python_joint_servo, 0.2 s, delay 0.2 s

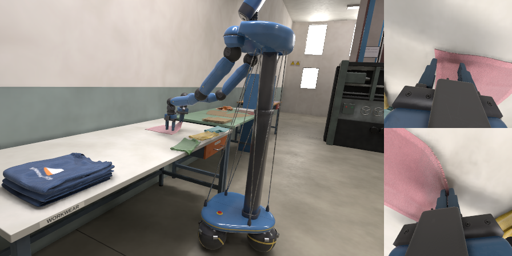R joints -14 30 59 -4 -83 58, 621 -100 884, 12 -4 -99, -70 -71 -5, 7. L joints -12 33 46 0 -80 101, 604 103 844, 0 0 -100, 100 -1 0, 50. Torso joints 780. Base. Camera -470 1724 1266, 46 -86 -20, -87 -48 7
right.servo_j([-0.238, 0.522, 1.032, -0.069, -1.451, 1.020])
right.gripper.move(0.007)
left.servo_j([-0.214, 0.583, 0.805, -0.002, -1.389, 1.771])
left.gripper.move(0.050)
torso.move(0.780)
base.move(0.000, 0.000, 0.000)

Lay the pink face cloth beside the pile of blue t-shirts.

right.gripper.move(0.008)
left.servo_j([-0.215, 0.629, 0.647, -0.002, -1.278, 1.782])
